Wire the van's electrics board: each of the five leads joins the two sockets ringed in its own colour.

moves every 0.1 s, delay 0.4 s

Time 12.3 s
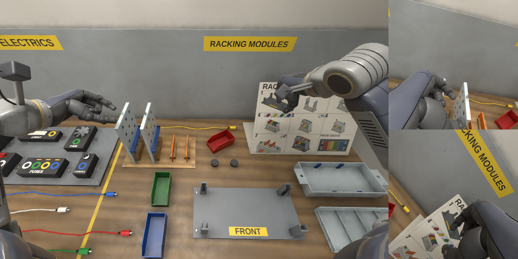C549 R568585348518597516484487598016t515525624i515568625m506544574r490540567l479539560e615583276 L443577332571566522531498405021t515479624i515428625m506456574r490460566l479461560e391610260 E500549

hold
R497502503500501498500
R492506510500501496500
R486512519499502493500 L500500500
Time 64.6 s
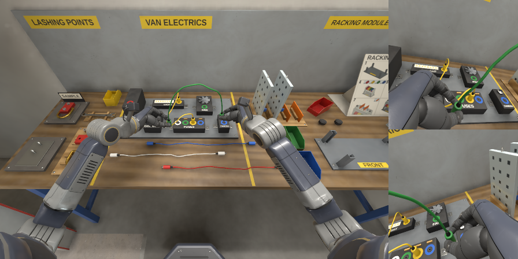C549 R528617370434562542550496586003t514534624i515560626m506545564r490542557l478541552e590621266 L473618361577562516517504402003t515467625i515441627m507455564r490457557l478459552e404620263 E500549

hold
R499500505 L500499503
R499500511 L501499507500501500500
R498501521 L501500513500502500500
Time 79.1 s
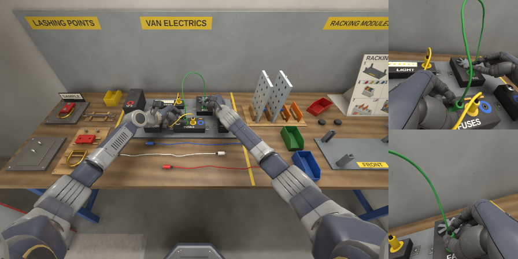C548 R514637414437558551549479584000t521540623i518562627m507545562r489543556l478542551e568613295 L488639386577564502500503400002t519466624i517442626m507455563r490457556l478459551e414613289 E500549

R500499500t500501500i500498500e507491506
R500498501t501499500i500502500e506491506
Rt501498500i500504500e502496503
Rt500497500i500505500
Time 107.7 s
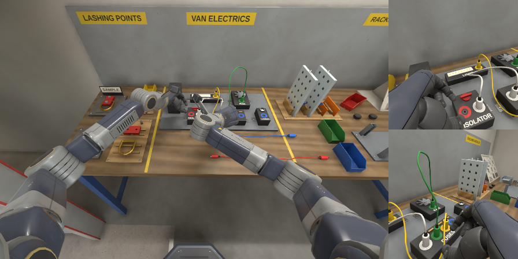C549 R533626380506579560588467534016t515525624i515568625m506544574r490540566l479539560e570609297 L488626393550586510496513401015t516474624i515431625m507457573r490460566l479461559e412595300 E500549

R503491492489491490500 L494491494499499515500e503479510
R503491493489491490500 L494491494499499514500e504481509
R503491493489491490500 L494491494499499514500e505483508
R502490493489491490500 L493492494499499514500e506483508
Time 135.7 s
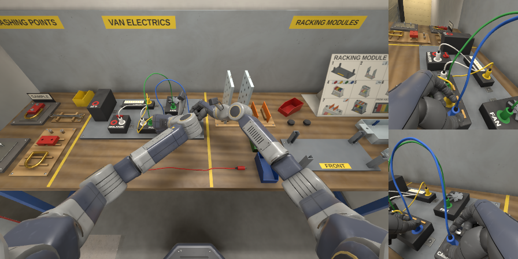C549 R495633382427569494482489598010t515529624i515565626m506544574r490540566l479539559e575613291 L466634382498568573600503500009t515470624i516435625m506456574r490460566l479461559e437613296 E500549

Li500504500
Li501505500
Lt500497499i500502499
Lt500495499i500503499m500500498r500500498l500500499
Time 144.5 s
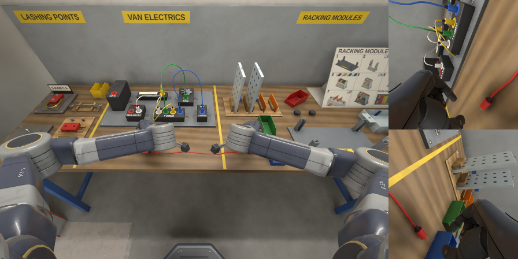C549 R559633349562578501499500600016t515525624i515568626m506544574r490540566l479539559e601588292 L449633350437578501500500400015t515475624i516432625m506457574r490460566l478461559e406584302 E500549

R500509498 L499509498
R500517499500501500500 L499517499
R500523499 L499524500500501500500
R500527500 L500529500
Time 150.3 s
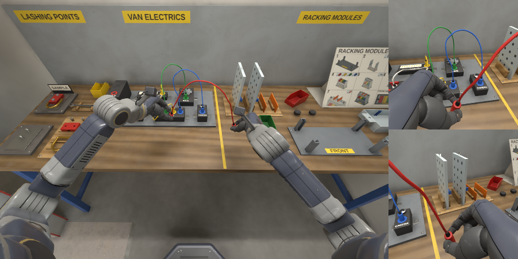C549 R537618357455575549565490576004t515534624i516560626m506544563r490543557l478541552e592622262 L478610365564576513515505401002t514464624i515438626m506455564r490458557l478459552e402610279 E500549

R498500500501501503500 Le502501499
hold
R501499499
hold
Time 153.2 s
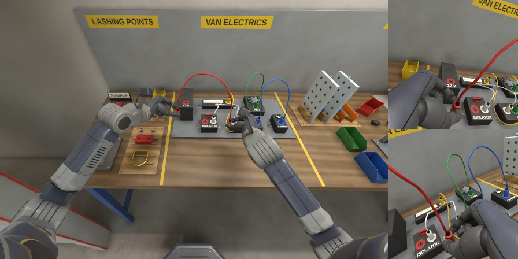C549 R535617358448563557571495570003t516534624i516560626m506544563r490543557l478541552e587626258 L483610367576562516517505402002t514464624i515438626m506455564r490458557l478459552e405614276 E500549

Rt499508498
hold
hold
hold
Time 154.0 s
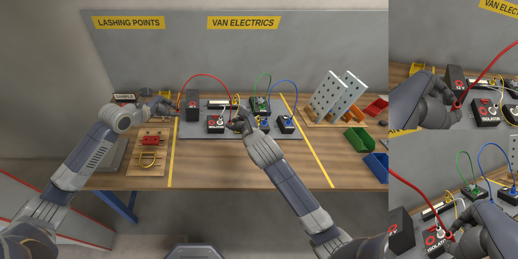C549 R534617359447563557571495570003t515534624i516560626m506544563r490543557l478541552e586626258 L483609367576563516517505402002t514464624i515438626m506455564r490458557l478459552e404614276 E500549

hold
hold
hold
R498499500500502500500 L501498503
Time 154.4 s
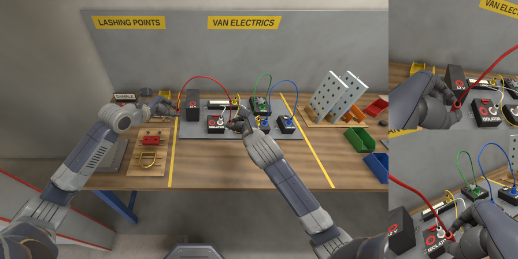C549 R534617359447563557571495570003t515534624i516560626m506544563r490543557l478541552e586626258 L483609367576563516517505402002t514464624i515438626m506455564r490458557l478459552e404614276 E500549

R496499501500505500500 L501497508500501500500
R492501504499508500500 L500497516
R489501506499511500500t502509497 L500496523500502500500
R486500508499514500500 L501494529501502500500
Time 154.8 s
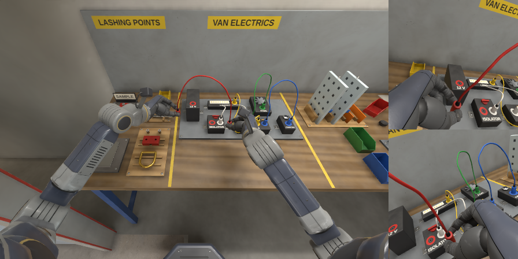C549 R534617359448563558572495569003t515534624i516560626m506544563r490543557l478541552e586626259 L483609368576563516517505402002t514464624i515438626m506455564r490458557l478459552e404613277 E500549

R484500509500516500500 L501494533501502500500
R483500510500517500500 L501493534501502500500t501490497r500499499e506478527
R483500510499518500500 L501493534500503501500t502488496i502511497l500499499
R484501509499518500500 L502495532500503501500t502486495i502513496
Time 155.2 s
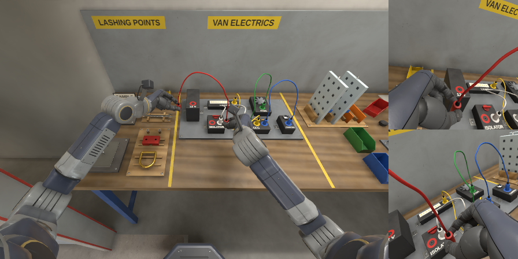C549 R530617362458564564582496557003t515534624i516560626m506544563r490543557l478541552e580626268 L483608377577563514514505401002t514464624i515438626m506455564r490458557l478459552e405608285 E500549

R485504509499517500500e473485531 L503498529501503500500t502484495i502515496
R487509509499517500500e473486526 L504504523501503500500t502483494i502516495m500499499
R491513509499517500500 L506510516501504501500t502482494i503518494
R494516508500515500500 L507515509501504501500t502485495i503516495r500499499
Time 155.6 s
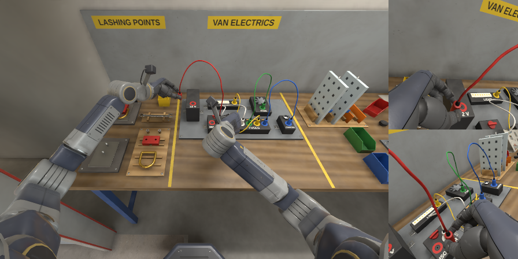C549 R524618366474564572593497537003t516534624i516560626m506544563r490543557l478541552e572622280 L484606391577563511510505401002t515463624i516438626m506455564r490458557l478458551e407601293 E500549

R497516506500512500500 L506516504501504500500t502490497i502511497
R499513504499509500500 L505513500500503500500t501492497i501509497
R500508502499506501500 L504508499500502500500
R501504500 L503504498m500501501r500500501
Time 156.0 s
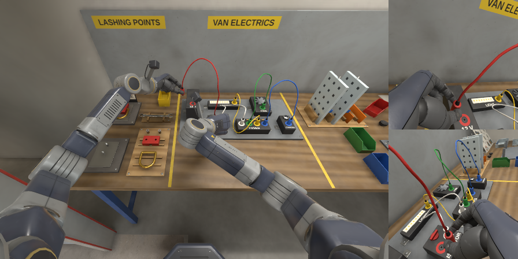C549 R520622371493565575599497512003t516534624i516560626m506544563r490543557l478541552e560617291 L486609400577564507504506400001t515463624i515437626m506455563r490457556l478458551e414597300 E500549

R501501499500500500500 L501501498
hold
hold
hold
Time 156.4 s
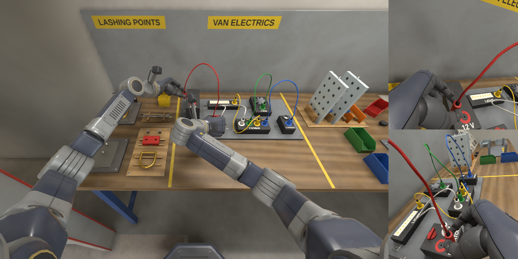C549 R520628373502566575600498500003t516534624i516560626m506544563r490543557l478541552e554615294 L488614401577564504500506400002t515463624i515437626m506455563r490457556l478458551e418598301 E500549

hold
L501499499
hold
L501498499
hold
L501499498
hold
R501500501 L502500498
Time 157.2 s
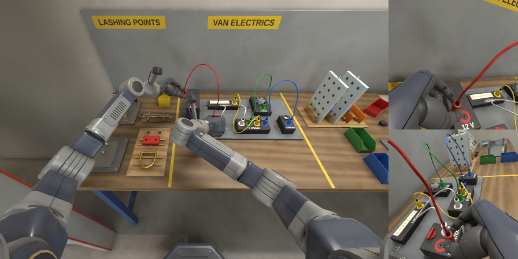C549 R520628373502566575600497500003t516534624i516560626m506544563r490543557l478541552e554616294 L488614401577564504500506400002t515463624i515437626m506456563r490457557l478458551e418599301 E500549

R501501504 L505501499500500501500
R501503508500500499500 L509503499
R501505512 L514505499499500501500
R501507514501500498500 L516507499
R500507514501500498500 L516508499
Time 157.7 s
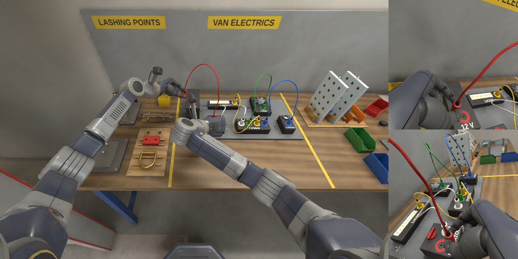C549 R520628374502566575600497500003t516534624i516560626m506544563r490543557l478541552e554615294 L489614400577564504500506400002t515463624i515437626m506456563r490457557l478458551e418599301 E500549

R500507511 L513509499500500501500
R501507506 L507508499
R501507502 L504506499e503499502
R500506500 L502505498500500500500e501498502
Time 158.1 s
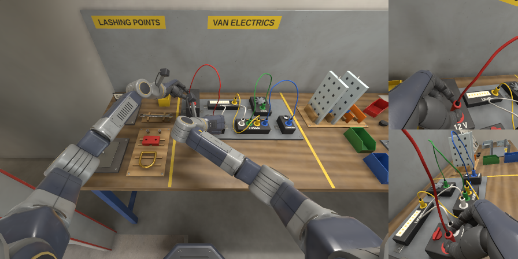C549 R520631379503565576600495500003t516534624i516560626m506544563r490543557l478541552e552614295 L494617401576565503500505400002t515463624i515437626m506456563r490457557l478458551e421598302 E500549

R500505499 L500504498e501499502
L499504499t500490497i501510497e503501501
R501503499t500509497i501489496l500501499 L500504499t501489497i502512497
Rt500511497i501487496r500500499 Lt501487496i502514496r500500499
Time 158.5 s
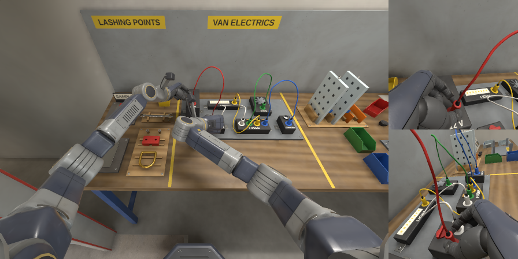C549 R520634382504565576600495500003t516534624i516560626m506544563r490543557l478541552e551613296 L497620401576565503500505400002t515463624i515437626m506456563r490457557l478458551e423599303 E500549

Rt501513496i502485495 Lt500485495i502515495m500499499
Rt501515496i503484495m500501500 Lt500484494i502517494
Rt501516495i503482494 Lt501482494i503519494
R500504499499500499500t501519493i503479492 L500505499t501480492i503520493
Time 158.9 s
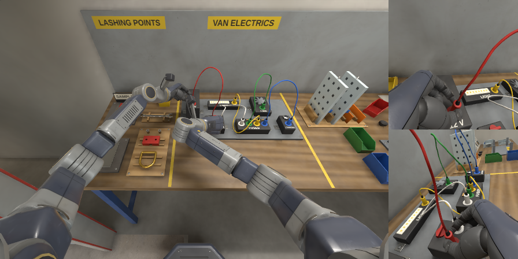C549 R520635382504565576600495500003t516534624i516560626m506544563r490543557l478542551e551614296 L497621401576565503500505400001t515463624i516437626m506456563r490457557l478458551e423599303 E500549

R500506499 L500507498i504521493
R500509499499500498500 L500510498i504521492
R500511499t500519493 L500512499500500500500
R500511500498500499500 L501512499
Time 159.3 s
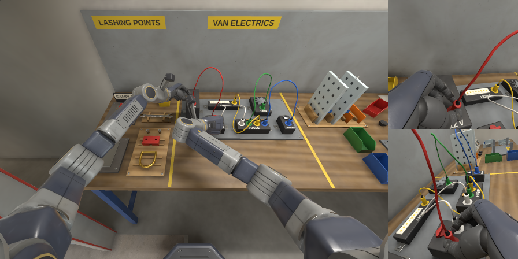C549 R520635382504565576600494500003t517535624i516560626m506545563r490542556l478542551e551614296 L497621401576565503500505400001t515462624i515438626m506455563r490457556l478458551e423599303 E500549

R500510500 L501511499
hold
Rt497518493i504478491
R500508500
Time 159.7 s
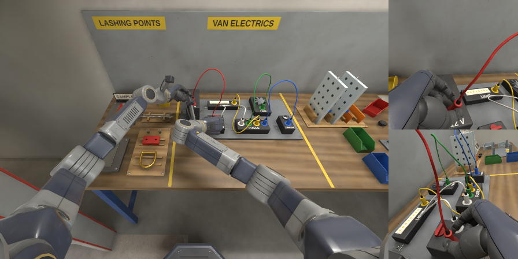C549 R520636383505564576600492500002t518535624i515560626m506545563r490542556l478542551e550614297 L497622402577564504500507400001t517462624i517438626m506455563r490457556l478458551e423600304 E500549

hold
hold
R500510500498500499500t497523491i505473488r500501500 L500511499t499476489i503526489
R500512500t496524490i505471487 L500513499499501500500t499475489i503528489
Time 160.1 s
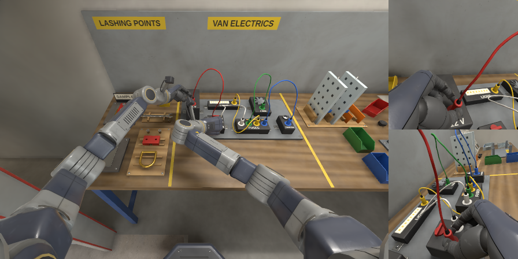C548 R520636383506565576600492500002t519536624i516560626m506545563r490542556l478542551e550614297 L497622402577564504500507400001t517462624i517438626m506455563r490457556l478458551e424601304 E500549

R500513500498500499500 L500515499i504528488
R500514499t499524490 L501514499498500500500
R500511500
L502513498
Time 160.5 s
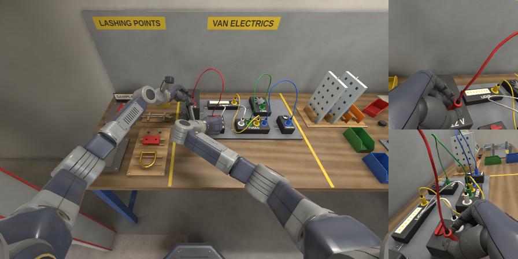C548 R520636383507564576600491499002t519536624i516560626m506545563r490543556l478542551e549614297 L497623402577564505500507400001t517462624i515438626m506455562r490457556l478458551e424601304 E500549

hold
L502512499t495475489
hold
hold
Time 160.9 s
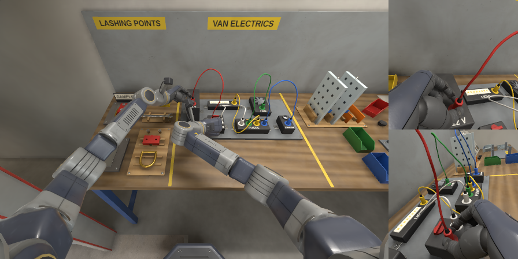C548 R520638383507564576599490499001t520536623i517560626m506545563r490543556l478542551e549614297 L496624402578562505500507400001t520462624i519437626m506455562r490457556l478458551e424602303 E500549

hold
L502514499t497471486i503533484
L502516498499501502500t497470485i503534483
L502518498500501502500t500469485
L501520498
L502518498
hold
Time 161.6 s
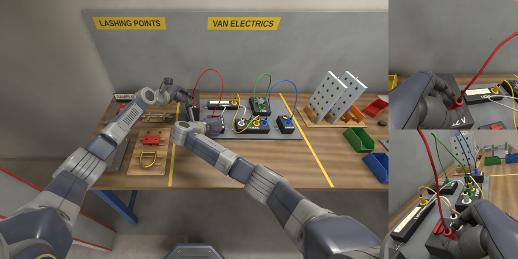C548 R520638383507564576599490499001t520536623i517560626m506545563r490543556l478542551e549614297 L496623403578562505501507400000t519461624i517438626m506455562r490457556l478458551e424602303 E500549

R500510500498500500500
hold
hold
R500503500t499512496i502485495e502498502 L501505498t499484494i503519494
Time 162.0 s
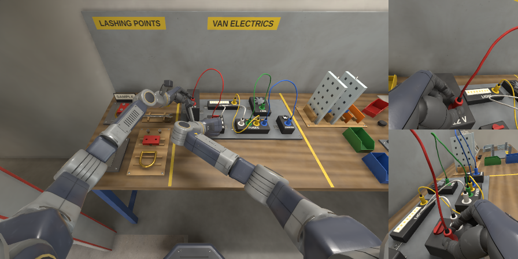C548 R520638383507564576599490499002t520536623i517560626m506545563r490543556l478542551e549614297 L496625403578562506500509400000t521461624i516437626m506455562r490457556l478458551e425603303 E500549

R501497500t499500500i500499500e503497503 L501497498t499500500i500501500
R501496499t500499500i500501500e502498502 L501496499t500502500i499499500
Rt500498500i499502500 Lt500502500i499498500
Rt501497500i500503500 L501497497t501502499i500497499
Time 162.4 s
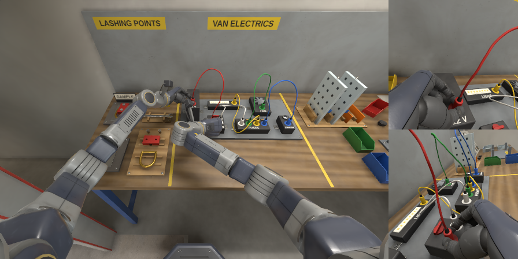C548 R520638383507564576599490499002t520536623i517560626m506545563r490543556l478542551e549614297 L496625402578562506500509400000t521461624i516437626m506455562r490457556l478458551e425603303 E500549

Rt501497500i500503500 L500497497t499507500i500495499m500500502r500501502l500501501
R500497496t500497500i500503499 L498497498t497508500m500501506r500500504l501502505
R500496493500498500500t498498500i499501499m500499505r500500503l500500503 L494496498t495506501i499499500m500502507r500501504l500501503
R500493488500496500500t497498500m500498507r500498506l501498505 L489492497t496503500i499502500m500501508r500503504l501501505
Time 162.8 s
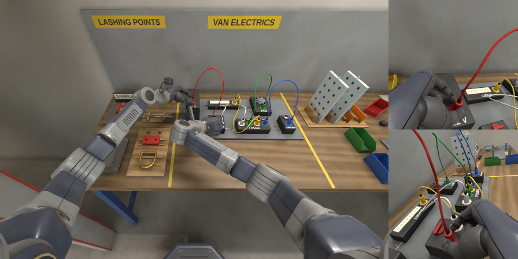C549 R520637381507566575599490500006t519534624i516563627m506545563r490543556l478542551e550613296 L496624401577563504500507400005t521464624i516435626m506455562r490457556l478458551e423602301 E500549

R501489483500495500500t497495501i499503500m500497505r500499504l501497504 L484489495500500501500t497507500i499497500m500500502r500502504l501501504
R503484479500493500500t497489501i499509500m500499504r500498505l501498504 L479485489500500502500t499509500i500494500m500500502r500501505
R505481478500490501500m500499503l500499504 L476482483500500503500t499507500m500500502l500500502e477496491
R508479478500487504500t499494500i500505500m500500502r500498503l500500503 L474480477500500505500
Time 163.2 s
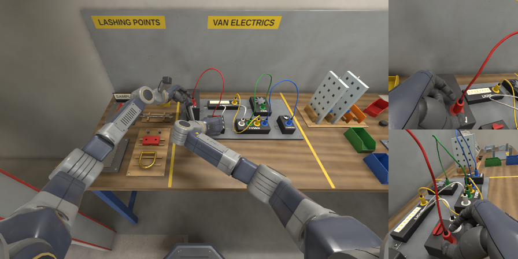C549 R520635380506566575599490502010t519530624i516566626m506544566r490543558l478542553e551614296 L495622400577563504500507400013t517472624i515431625m506456569r490458560l478460555e422602301 E500549

R510477479500485505500m500501503r500500502 L473479472500500506500m500500502r500500501l500500501
R512477480500484505500e529510479 L474479468500500506500
R512478480499483504500e528508479 L476481465499500506500
R513481481498484501500e524506479 L480485464499500507500
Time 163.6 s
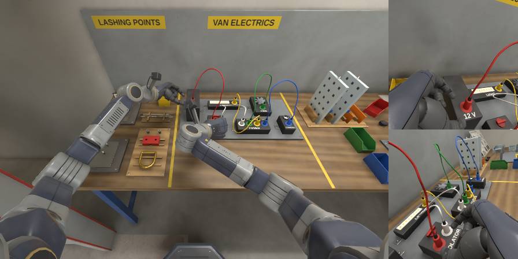C549 R521628371495566575599491514023t515520625i515574626m506542572r490540564l479539558e558618291 L485616395575566504500507400024t515480624i515426625m506456573r490460565l479461559e415601298 E500549

R513485481497484498500 L484490463499501508500
R513489481496484495500 L488494461499501508500e482498481
R513492482495485493500 L491497461500500509500e484499481
R513492483497485494500 L493498463500500509500e487499483
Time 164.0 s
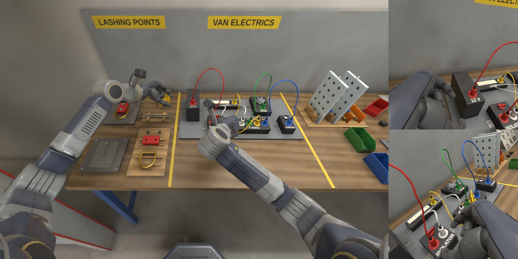C549 R526618361471566569591498541024t515520625i515575626m506543574r490540566l478539559e573623279 L472607380567574505500507400025t515481624i515425626m506457574r490460566l478461559e400600287 E500549

R514492484499485496500 L494499465499501508500e489499485
R514491486501485499500 L495499469499501507500e491499487
R514490488504485501500 L496499474499500506500e492499489
R513490490506487503500 L497500479499500505500e494498492
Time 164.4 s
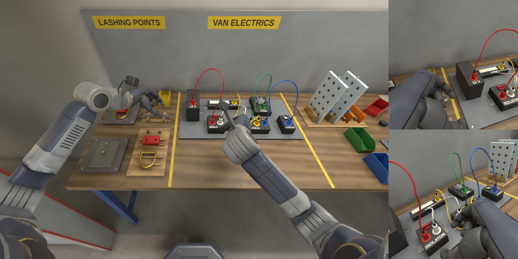C549 R531614353462573557579494561025t515520625i515575626m506543574r490540566l478539559e581624271 L467606364557582505499507400025t515481624i515425626m506457574r490460566l478461559e393600279 E500549

R511490491505489504500 L497500484500500504500
R508492494504492504500 L498499488500500503500
R505495496503495503500 L499499492
hold
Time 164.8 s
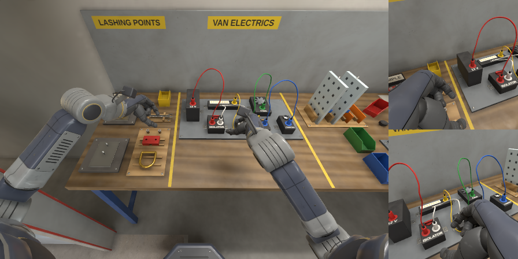C549 R535610349451571551566491575025t515520625i515575626m506543574r490540566l478539559e585626260 L464606354550586505499506400025t515481624i515425626m506457574r490460566l478461559e390600274 E500549

R501500499500499500500
hold
hold
hold
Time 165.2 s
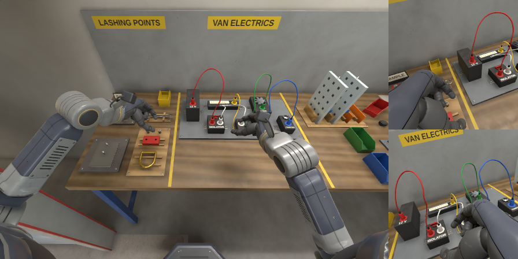C549 R538607347443566549558490581025t515520625i515575626m506543574r490540566l478539559e586628250 L463606349547588505499506400025t515481624i515425626m506457574r490460566l478461559e389600272 E500549

hold
hold
L500500499
hold
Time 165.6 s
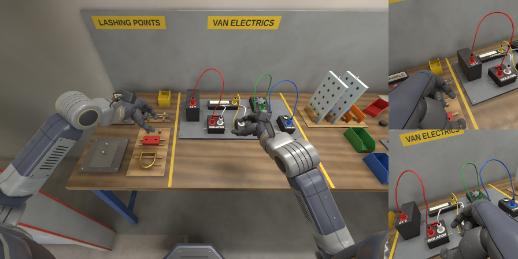C549 R538607347443566549557490581025t515520625i515575626m506543574r490540566l478539559e586628250 L463606349547588504499506400025t515481624i515425626m506457574r490460566l478461559e389600272 E500549

hold
hold
hold
hold
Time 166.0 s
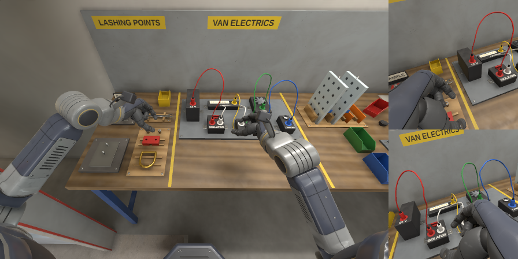C549 R538607347443566549557490581025t515520625i515575626m506543574r490540566l478539559e586628250 L463606349547588504499506400025t515481624i515425626m506457574r490460566l478461559e389600272 E500549

hold
hold
hold
hold
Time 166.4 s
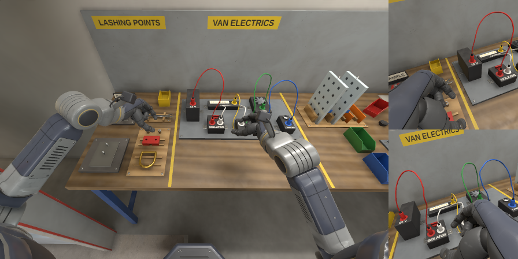C549 R538607347443566549557490581025t515520625i515575626m506543574r490540566l478539559e586628250 L463606349547588504499506400025t515481624i515425626m506457574r490460566l478461559e389600272 E500549

done
